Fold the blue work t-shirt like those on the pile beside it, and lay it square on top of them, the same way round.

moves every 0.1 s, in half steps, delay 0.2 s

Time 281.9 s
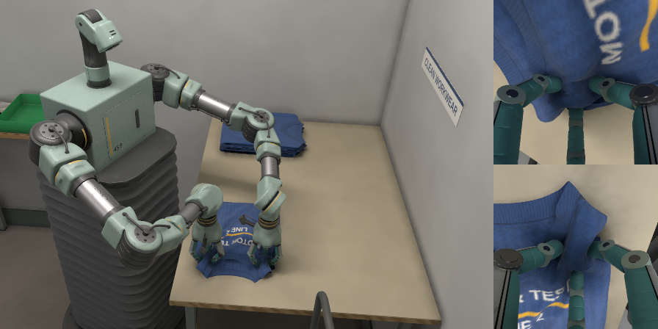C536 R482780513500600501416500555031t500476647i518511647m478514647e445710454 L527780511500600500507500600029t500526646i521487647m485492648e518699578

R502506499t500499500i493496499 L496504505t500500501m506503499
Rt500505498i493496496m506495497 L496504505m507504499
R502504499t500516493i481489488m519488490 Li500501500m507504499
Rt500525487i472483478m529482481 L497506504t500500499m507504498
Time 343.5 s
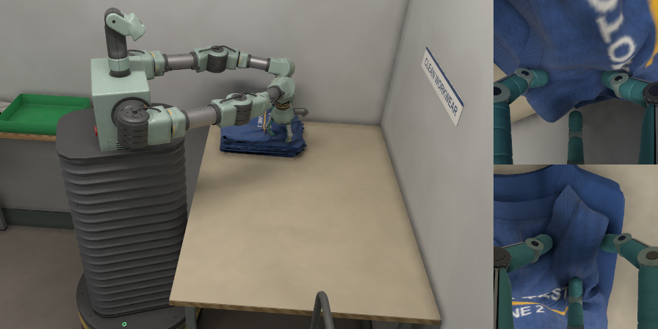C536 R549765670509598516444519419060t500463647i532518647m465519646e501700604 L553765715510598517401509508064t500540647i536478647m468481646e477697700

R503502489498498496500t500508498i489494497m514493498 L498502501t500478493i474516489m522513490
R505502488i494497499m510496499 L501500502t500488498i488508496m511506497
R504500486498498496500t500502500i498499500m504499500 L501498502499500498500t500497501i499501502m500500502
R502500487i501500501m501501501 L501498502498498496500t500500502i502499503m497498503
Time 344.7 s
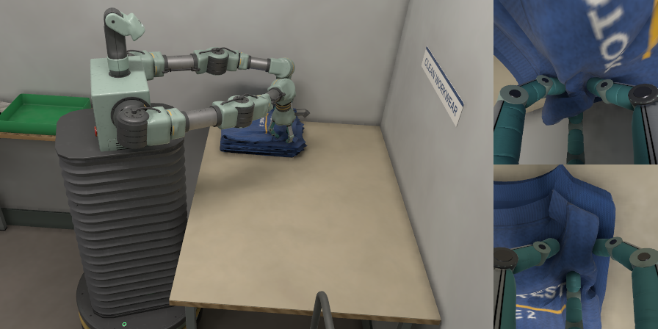C536 R551765668512598516446520418041t500471646i524514646m474512646e502700601 L555765717513598516401512507027t500523645i518490645m482489645e478698697

hold
Ri501500500
Lm499499501
Lt500501501i501500500
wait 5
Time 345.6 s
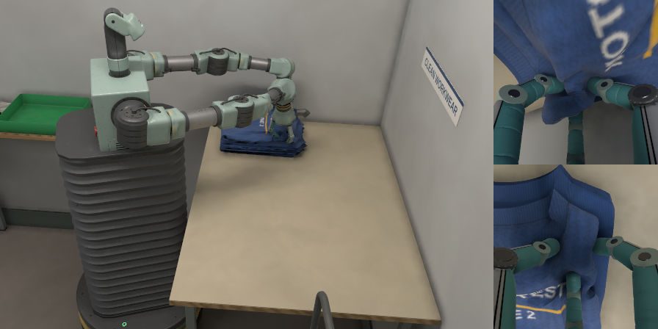C536 R551765668512598516446520418042t500471646i525514646m473512646e502700601 L555765717513598516401512507030t500523646i520489646m480488647e478698697

Rm501503501
R498500496 L495500498
R498498496 L495498498
R498496496 L495496498
R497494495 L495494498
R497494495
R497494495 L492492498
R497492495 L492492498
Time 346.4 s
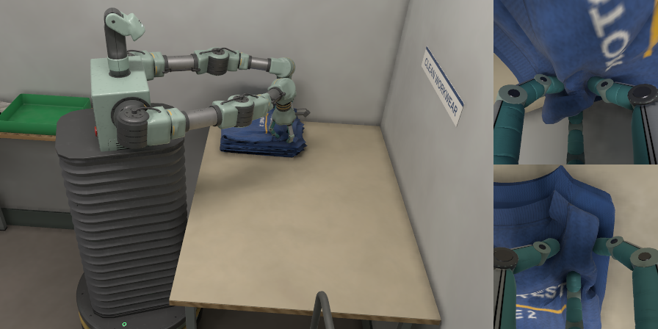C536 R551765668513598516446520418042t500471646i525514646m473513646e502700602 L556765717512598516401512507031t500524646i520489646m480488647e478698697

R495492496 L492490498
R495492496
R495492496 L494490497
R494490494 L493488495501500497500t500499500
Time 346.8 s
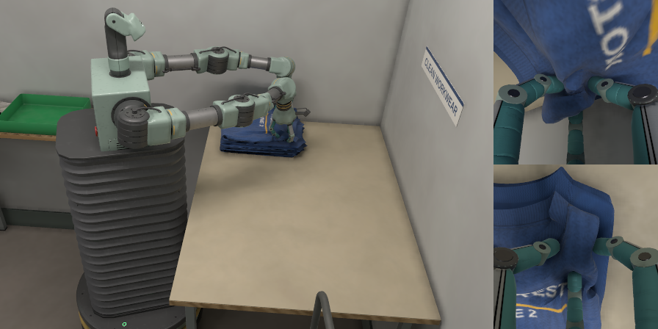C536 R552764668513598515446520418042t500471646i525514646m474514647e503700601 L555764717513598516401512507031t500524647i520489646m480488647e478697698

R494486494501498497500 L493486495
R494482494 L493482495
R494478494 L493478495503500496500i499500500
R496474493501500497500 L493472495
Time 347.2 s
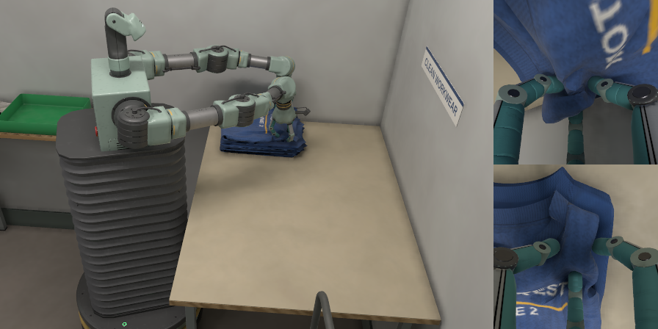C536 R552763668513598515446520418042t500471646i525514646m474514647e503699600 L555763717513598516401512507031t500524647i520489646m480488647e477696700

R494470494503500496500 L491470496504498498500
R494468494t500496500i503502500m497502500 L491468496504498498500
R494468494t500493500i506504500m494503500 L493468495504498498500m501501500
R494470494502498499500m495503500 L493468495505500497500
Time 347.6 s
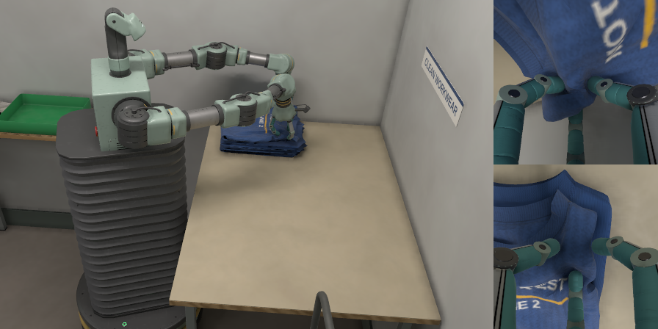C536 R551760667514598516447521418042t500471646i525514646m474515647e505697598 L555760717515597517401514507030t500524647i519489646m480488647e476694703

R494470494 L494468497
R494470494504500498500 L492470498504500498500
R494470494 L493468495504500498500e503482496
R496470493503500496500 L493470495t500507500i507496500m493496500e496480497
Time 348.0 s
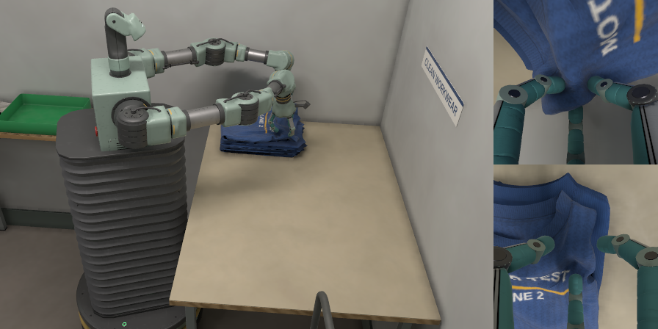C536 R551755667515597517448523418055t500465646i531518646m469518647e506694596 L555755716516597520401515507029t500523647i519489646m480489647e474691705

R496472493 L494472494504500498500t500513500i512493500m488493500
R495476496 L494476497t500511500
R495482496 L495482496504500498500
hold
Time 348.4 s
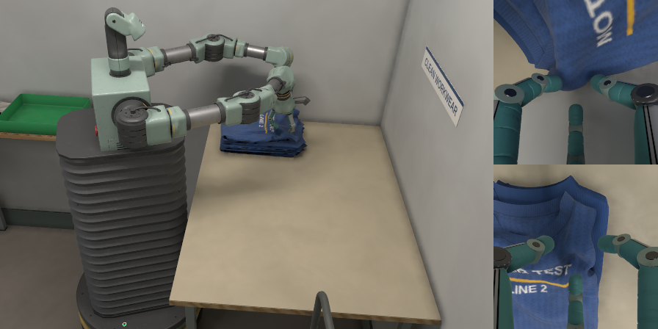C536 R551751667517597518448524418056t500464646i531518646m469518647e507692593 L554751716517596521401515507042t500530647i525486646m475486647e473687706

L496492497
hold
hold
hold
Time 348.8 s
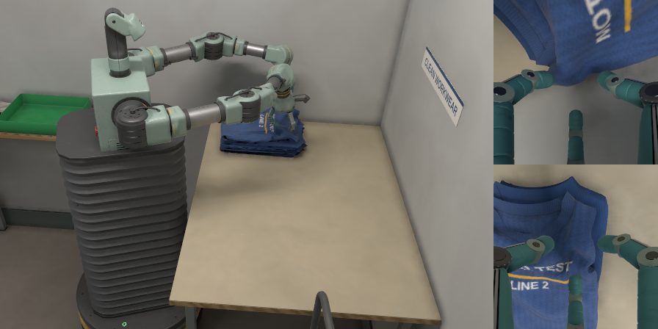C536 R551749667517597518448524418056t500464646i531518646m469518647e507691593 L554749716517596523402516507056t500536647i531482646m469482647e473686707

hold
hold
R498498496
R499498498
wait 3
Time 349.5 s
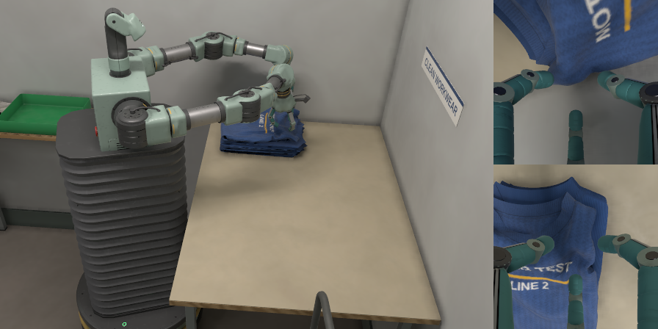C536 R551749667517597518448524418056t500464646i531518646m469518647e507691593 L554749716517596523402516507056t500536647i531482646m469482647e473686707

Rt500503500i497498500m504498500 Lt500496500i497502500m504502500
R498496496t500511500i490494500m511494500 L498496496501498497500t500488500i490506500m511506500
Ri490494500 Lt500488500
R499498498t500511500i490494500m511494500 L501498497503498496500t500488500i490506500m511506500
R500500500497500499500t500511500i490494500m511494499 L502500499503500496500t500488500i490506500m511506500
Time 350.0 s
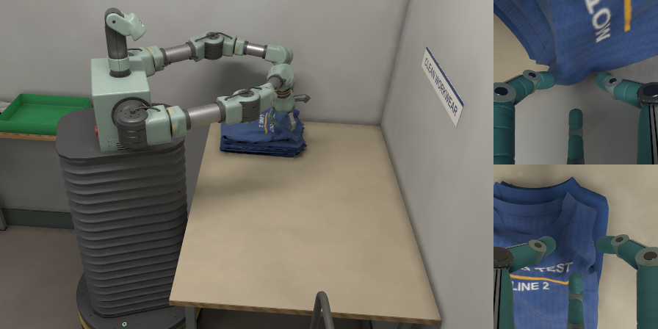C536 R551749667517597518448524418047t500469646i528516646m473516647e507691594 L554749716517596523402516507047t500531647i528484646m473484647e473686707

R502502499t500511500i490494500m511493499 L504502498503500494500t500488500i490506500m511506500
R502504499497500499500t500510500i490494500m505497500 L504502498503498494500t500494500i490506500m505503500
R501506497497502499500t500504500i495497500m504498500 L504504500503498494500t500495500i495502500m505503500
R501510497t500501500i499499499m501500500 L504504498505498493500t500499499i499500499m502501499
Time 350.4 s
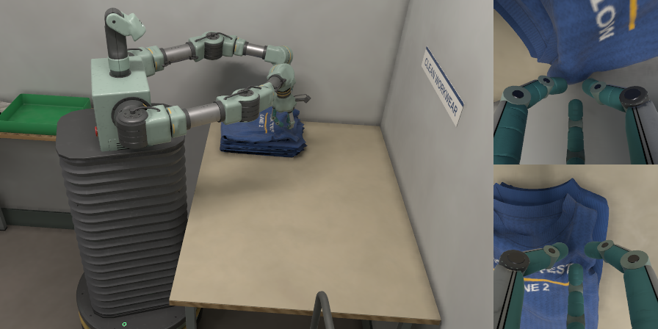C536 R552749667517597517448524418018t500483646i516509647m486508647e506691595 L555749716519595524402518507017t500515647i516491647m486491647e473686707

R501510497497500499500t500505498i493496496m508495496 L504508498t500494498i495503497m507504497
R501512497497500499500t500502500i498499500m502499500 L502508499505498493500t500499500i498501500m502501500
R498512496496500497500t500504498i494497497m505497497 L502510499503498494500t500497499i496503499m504503498
R498514496t500508495i488493493m511494493 L501510497505498493500t500494497i492505496m509505495
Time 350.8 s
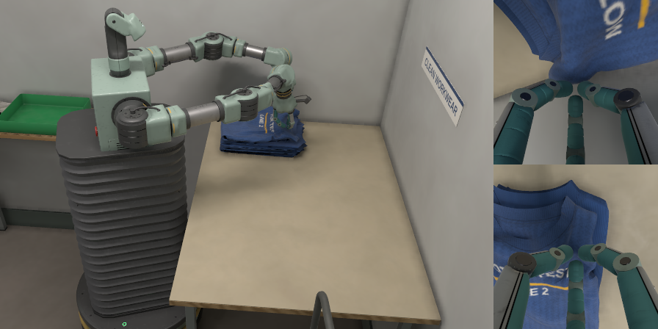C536 R552751668517597516448523418006t500489646i510505646m490506646e505691597 L556750717523594526403522506006t500510646i510494646m491494646e472687708

R498514496497500499500t500501499i498499499m502499499 L501512497t500501501i501500501m499500501
R500516496t500500501 L501512497504500495500
R500516496 L502516499t500502501m498499501
R497520495t500501500 L502520499
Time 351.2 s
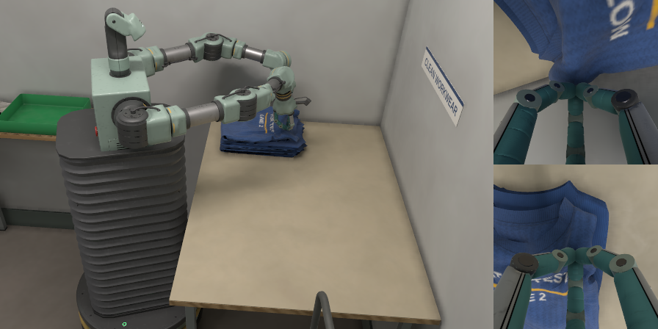C536 R553754668518597514448522417000t500492644i506503644m494503644e504693599 L557753717525592529403525505000t500508646i507496645m493496645e472688709

R497524495t500505498i494497497m506497497 L502524499
R496528493t500499501i502501502m498501502 L501528497
R498528492 L499530498
R499526494 L497530499
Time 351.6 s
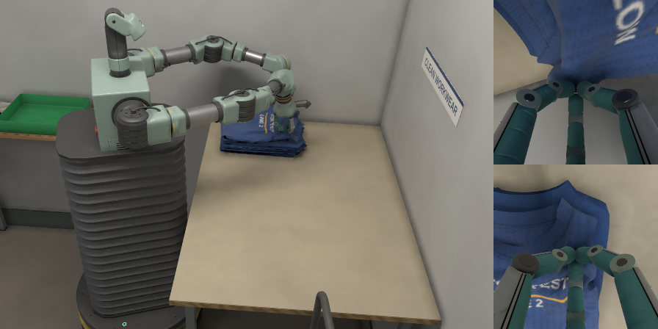C536 R553757668518597514448521417000t500492645i507504645m493504645e503695600 L558756718527592529404526506004t500510647i509495646m492495646e472690708

R497522495i501501500 L499524498
R495518496 L496520497
R494512494 L496514497
R498506492 L497506499
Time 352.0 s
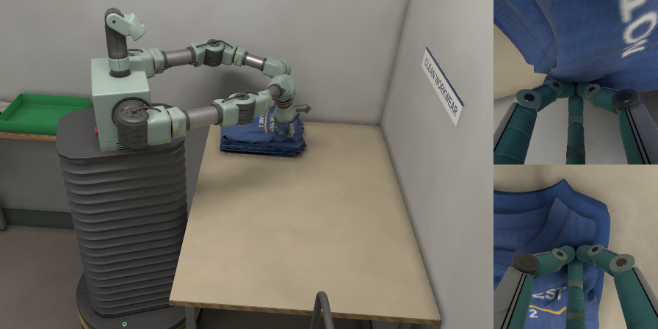C536 R554762667518597514448521417003t500490647i509505647m491504647e503698601 L558761718527592529404526506004t500510647i509495646m491495646e473693707

R499502489m499501500 L500500500
R500500487m499502500 L504498503
R501500486 L505498504
R504500482 L506500506
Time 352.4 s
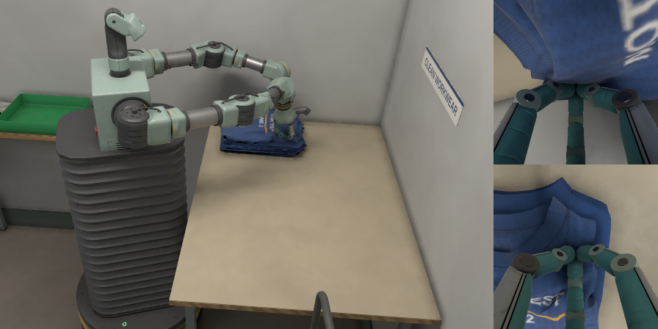C536 R554764667518597514448521417003t500490647i509505646m492504646e503699601 L559764718527592529404526506004t500510647i509495646m492495646e473695707

R504500482m499502501 L504500507
R504498482 L505500509
R504498482 L505498509
R504498482m500502501 L506498508
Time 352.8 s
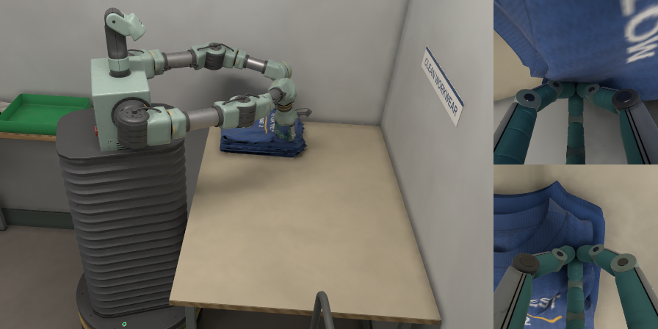C536 R555764665518597514448521417004t500490647i509505646m491504646e504699599 L560764719527592529404526506004t500510647i509495646m491495646e474696705

R504498482 L506498508t500501500
R503498485m500502501 L503498505
R501498488 L500498504
hold
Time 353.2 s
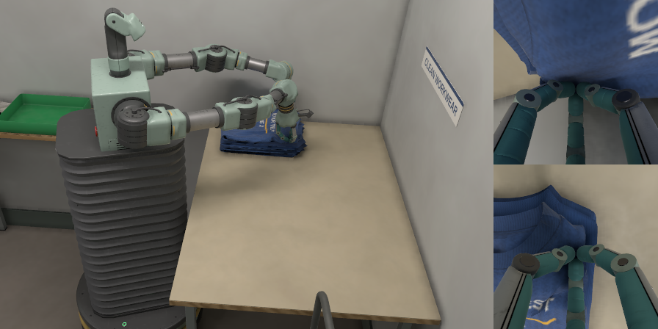C536 R556764663518597514448521417005t500490647i509505646m491506647e505699597 L562764721526592529404526506004t500510646i509495646m491495646e476697702

R497498495m500499499
L496496497
hold
Rm500499500
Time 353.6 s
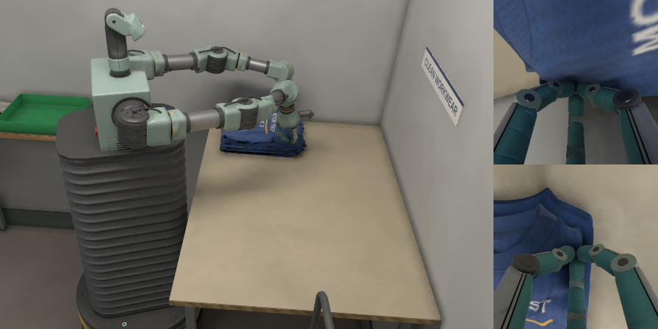C536 R557765662518597514448521417005t500490647i509505646m491507647e506699596 L562764722526592529404526506004t500510646i509496646m491495646e476698701

hold
Lt500500501
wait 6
Lt500501500
hold
hold
hold
R495492496t500495500i504502500m496502500 L494492497t500505500i504497500m496498500
R495486496t500485499i511506500m489506500 L494486497t500515499i511493500m489494500
R497476495t500480499i517510500m483510500 L494476497t500524498i517490500m483490500
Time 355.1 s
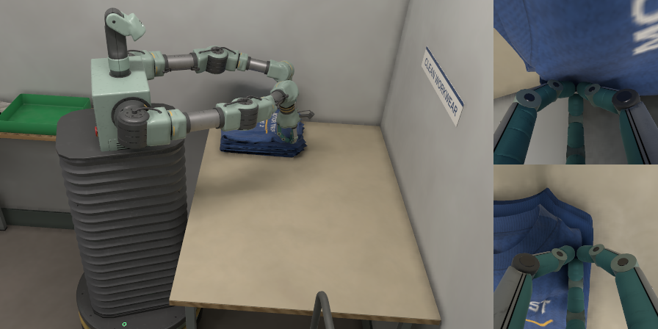C536 R557765662518597514448521417005t500490647i509505646m491505646e506699596 L563764722527592529404526506004t500510647i509496646m491495646e477698700

R495468496499502498500t500485500 L493468495t500523498
R495460496 L492458493t500517499
R494454494t500499500 L493450490t500510500
R495450491 L493446490t500499500i493504498m507504498
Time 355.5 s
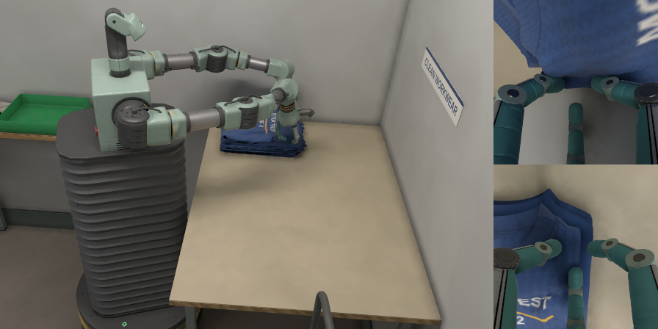C536 R557762662518597513448521417038t500471646i523513646m477513646e506698595 L562762722526592529404526506040t500532645i523487646m477487646e476696701

R495448491 L492446489t500485498i481510493m518510493
R495450491 L491446487499500503500t500500502i502499501m498499501
R494450489 L492448484t500499502
R495450487 L491448482t500500502i511494503
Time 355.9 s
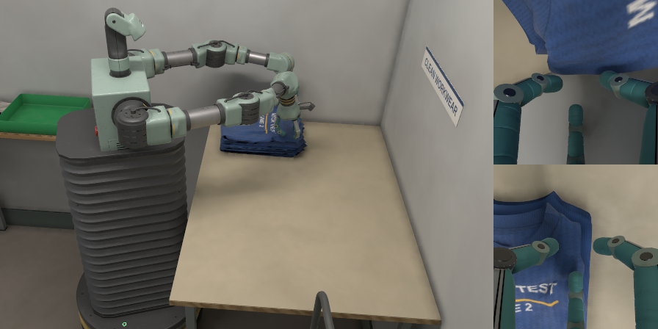C536 R557755661519597513447521418045t500470646i526515646m474515646e507693594 L562754721527592530404526506035t500534644i518490644m482489644e475692703

R496448484503500501500 L490450478501500502500e507472487
R496448480 L490450476501500502500t500499500i499500499m501501499e507472487
R495450478 L489450474502500504500t500498500i501499500m499500500e507470483
R494450476502498499500 L487450471500500504500
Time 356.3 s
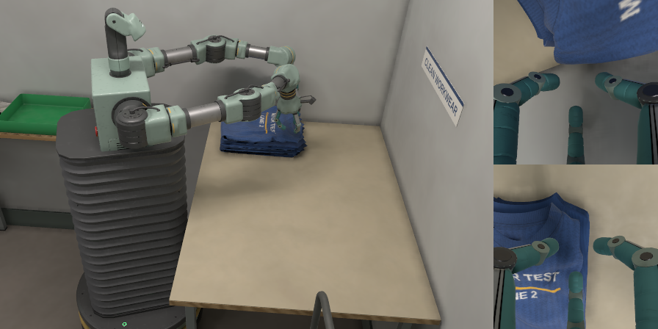C536 R556747660519597513447521418045t500470646i527515646m473515646e508688592 L561747719525592529403525506045t500532646i526485646m474485647e475687704

R494452476 L487452471m499499500
R493452474503498501500e507482476 L488452468499500503500
R495454473503500501500e506488474 L487454466499500503500
R495458473e505488475 L487460466
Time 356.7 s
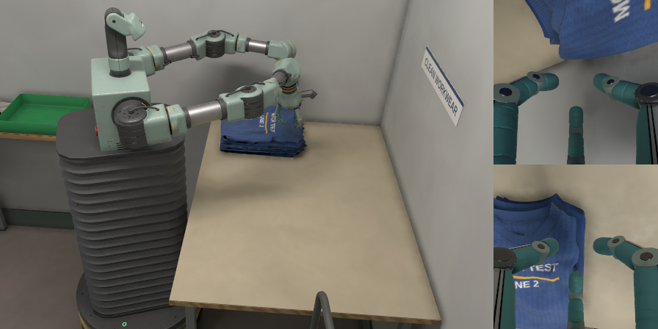C536 R556740657519597514448522418045t500470646i527515646m473515646e510683587 L560739715524593530403523506044t500530646i526485646m474485647e475681703

R496464475502500499500 L488464470501500502500
R496470480 L490474476501500502500
R496478484 L492478481
L493486488
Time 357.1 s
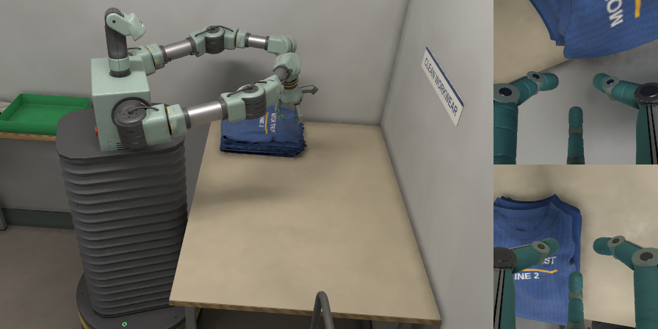C536 R556733653518597516448523418045t500470646i527515646m473515646e511680582 L558733710522593529403522506044t500530646i526485646m474485646e474677703

hold
hold
hold
hold
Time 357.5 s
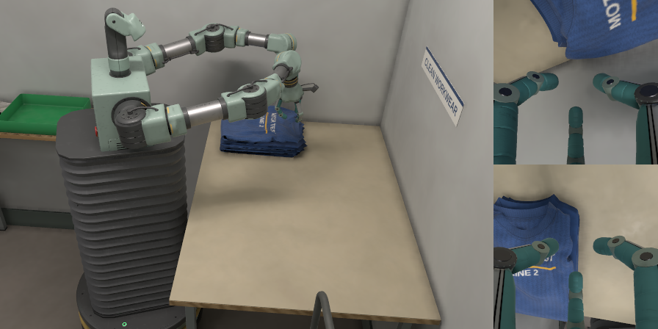C536 R555730652519597516448523418045t500470646i527515646m473515646e511679580 L558731708522593529402521506044t500530646i526485646m474485646e474676702

hold
R495496491t500490500i508504500m492504500 L494496494t500509500i508496500m492495500
R493494488t500482500i515509500m485509500 L494494492t500517500i515491500m485491500
R490492481501502502500t500476500i521512500m479512500 L492490486498502501500t500524500i521488500m479488500
R489490474t500475500i523513500m477513500 L490488481498504501500t500525500i523487500m477487500
R485486467t500474500i524514500m476514500 L487486475496506502500t500523500i524486500m476486500
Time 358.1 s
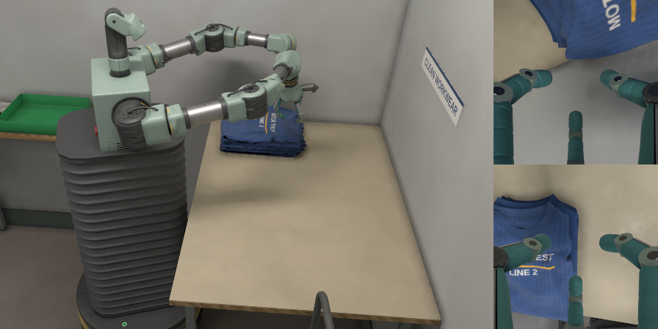C536 R555730651519597516448523418069t500457646i536521647m464521647e512678579 L558730708522593529402521506068t500543647i536479647m464479647e474675702

R482484462501502502500t500474500i524514499m476514499 L485484472497506504500t500527500i523486500m476486500
R478482455499504503500t500485501 L485480467497506504500t500517500i516490499m483490499
R475482450i508505499m492505499 L485478463497506504500t500508500
R475480445499504503500t500495499 L483478459495508503500t500504499
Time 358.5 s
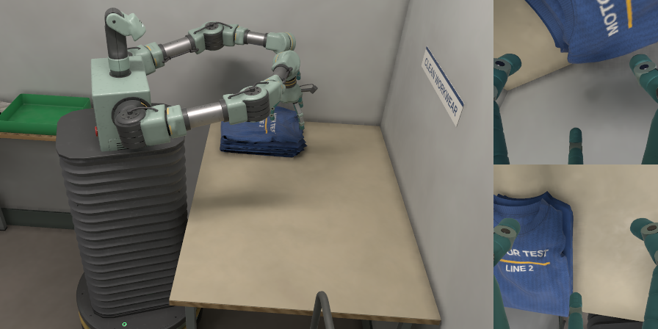C536 R553728646518597516447523419138t500423647i566538647m434538647e513677573 L556729704521594527402520508137t500577647i566462647m434462647e474674703

R474480443499504503500t500497499 L482480458495508503500i501500500
R474478443500504504500 L481478460495508503500t500501500
R474478443500504504500 L481478460496508505500
R474478443 L481478460496508505500
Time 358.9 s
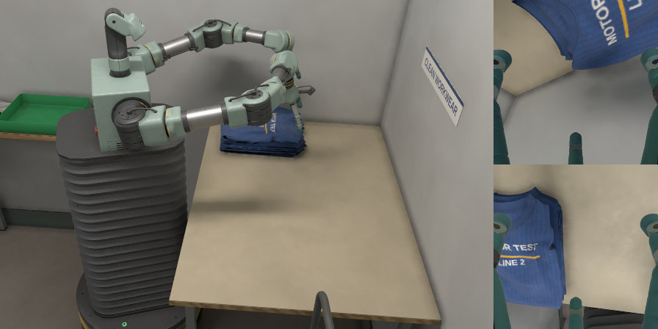C536 R549726638517597515444522420142t500417646i571541646m429541646e514675564 L554726698521595524402518512142t500583646i571459646m429459647e473672703

R474478443499504503500 L483478459496508505500
R473478444499504503500 L483478459496508505500
R473478444500504504500 L483476459495508503500
R473478444500504504500 L481478460495508503500
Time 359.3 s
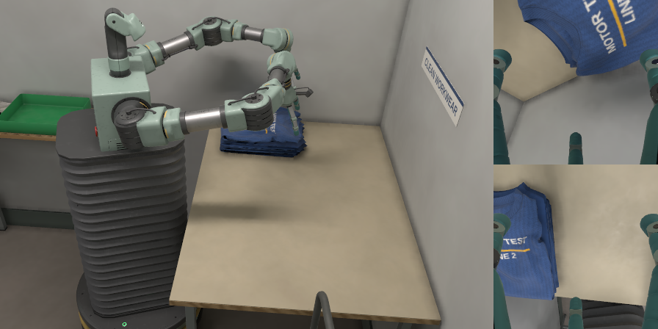C536 R546723629516598515443521421142t500417646i571541646m429541646e514673554 L551723691520596521403516516142t500582647i571459647m429459647e473669703

R475480445500504504500 L481478460495508503500
R475480445 L481478460496508505500
R475480445499504503500 L481478460496508505500
R474478443499504503500 L481478460496508505500
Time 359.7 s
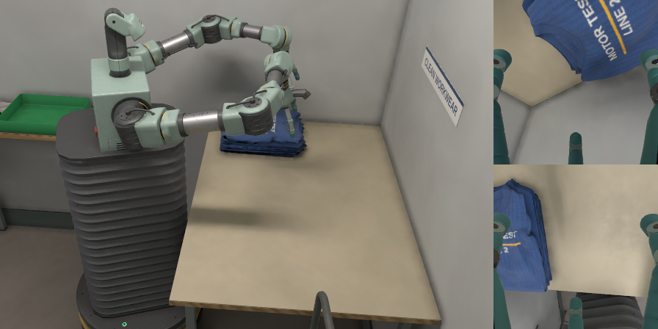C536 R542720620514598515440520422142t500417646i571541646m429541646e513671545 L549719685519597517403515520142t500582647i571459647m429459647e472667702

R473478444500504504500 L481478460495508503500
R474478446500504504500 L482478462495508503500
R474478446 L481478460495508503500
R476478447497504504500 L482478462496508505500
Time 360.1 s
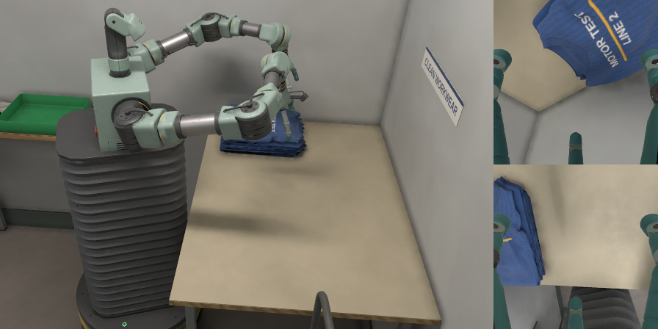C536 R538716611513598515438519424142t500417646i571541646m429541646e511670536 L546716678517597514404514524142t500582647i571459647m429459647e472664701

R474478448 L482478462496508505500
R476480451499504503500 L483480464496508505500
R478482455499502503500 L483482468
R482484462499502503500 L486486474496506502500
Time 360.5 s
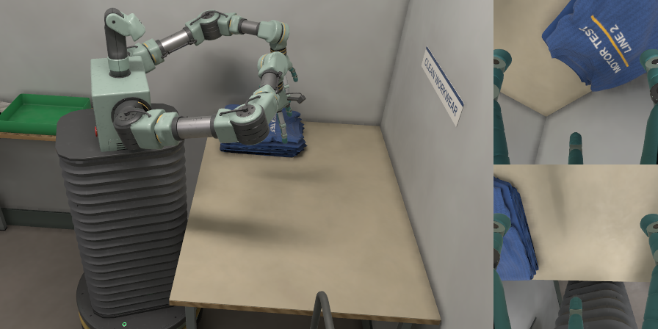C536 R534713602511598514437518425142t500417646i571541646m429541646e509668528 L544713672516598511405512528142t500582647i571459647m429459647e472662699

R483488468499502503500 L489486479
R485490476 L492490484496504502500
R489492483 L492490489
hold
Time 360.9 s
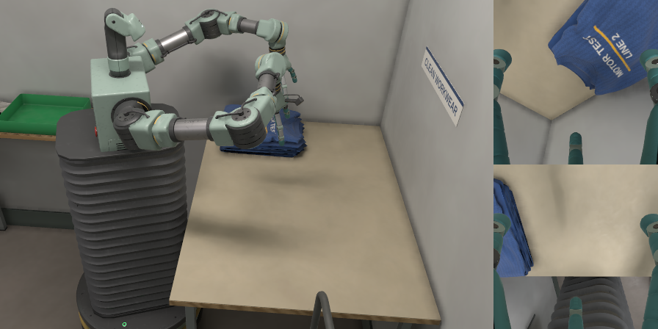C536 R532711596510599513435517426142t500417646i571541646m429541646e507667522 L542711667515599509405511531142t500582647i571459647m429459647e472660698

hold
R496496500
hold
hold
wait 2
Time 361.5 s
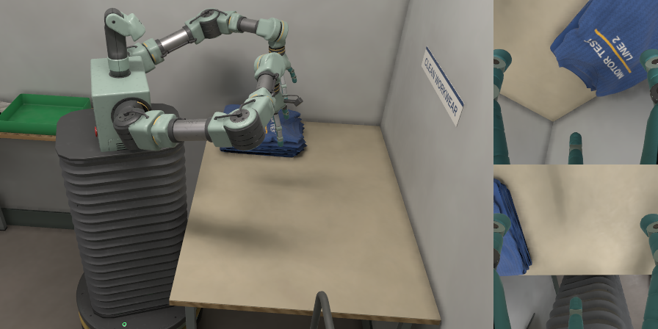C536 R531711594510599513435516426142t500417646i571541646m429541646e506667520 L542710666514599508406511531142t500582647i571459647m429459647e472660697

R497498504 L497498504
R498498505 L498500505
hold
R497496504
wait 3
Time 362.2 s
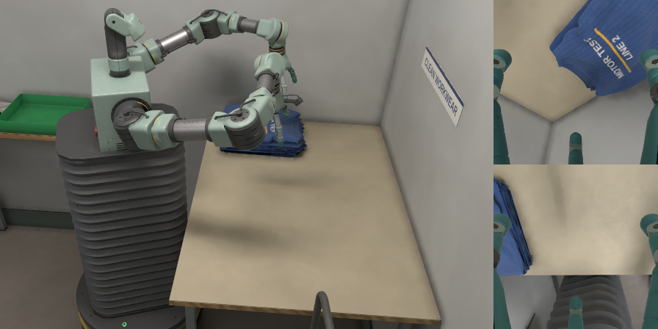C536 R531711594510599513435516426142t500417646i571541646m429541646e506667521 L542711667514599508406511531142t500582647i571459647m429459647e472660697

hold
hold
hold
hold
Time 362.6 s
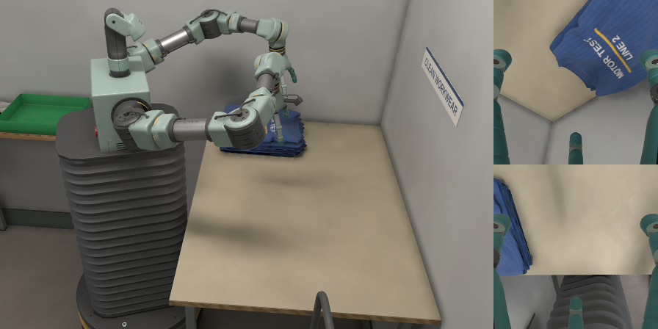C536 R531711594510599513435516426142t500417646i571541646m429541646e506667521 L542711667514599508406511531142t500582647i571459647m429459647e472660697

hold
hold
hold
hold
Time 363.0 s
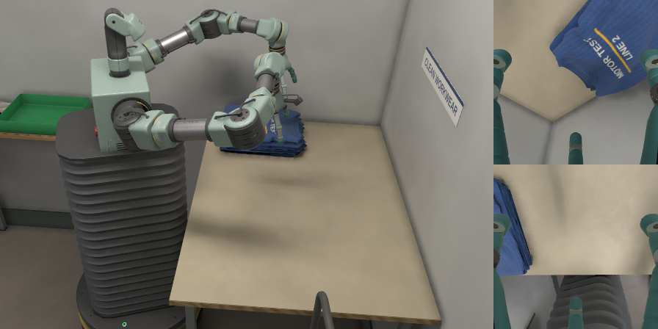C536 R531711594510599513435516426142t500417646i571541646m429541646e506667521 L542711667514599508406511531142t500582647i571459647m429459647e472660697

done
